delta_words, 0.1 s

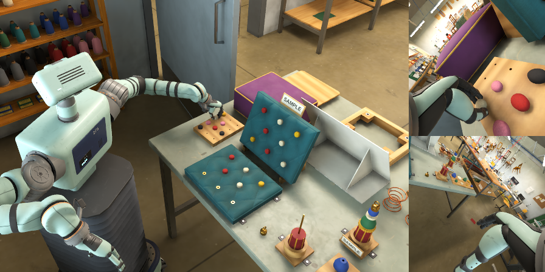R -271 943 534, 0 100 0, 92 0 -40, 81, tips 13 -10 103, 18 89 104, 3 90 105. L 47 1214 1461, 0 100 0, -87 0 -49, 18, tips 13 -24 104, 18 -54 105, 3 -55 105. Base. Camera 1255, -1 68 74, 100 1 0

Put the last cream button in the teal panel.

R right 0 tipaway 0 L up 17 near 1 close 15t500494499i500505499m500502500 B500500500
